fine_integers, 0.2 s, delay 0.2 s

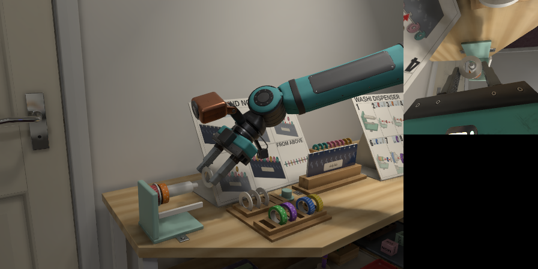R 673 638 110, 20 68 -71, -98 9 -19, 50. Base. Camera 115 1070 371, 78 -58 -22, -59 -81 0
67307,63850,10993,-16922,17222,4839,5044,0,0,0

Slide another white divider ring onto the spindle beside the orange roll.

67321,64588,10793,-16891,17195,4865,4759,12,-8,0
